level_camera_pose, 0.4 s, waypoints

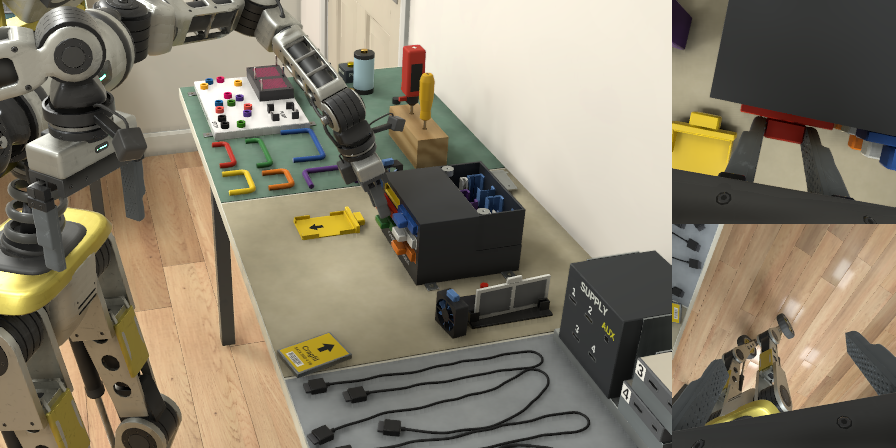R -251 518 866, 0 100 0, -51 0 -86, 110. L 88 843 1517, 33 94 9, 26 0 -96, 34. Base. Camera 931, 0 50 86, 100 -1 0
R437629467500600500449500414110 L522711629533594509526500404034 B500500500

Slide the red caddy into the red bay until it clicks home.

R437629466 L521711629533594510526501404048
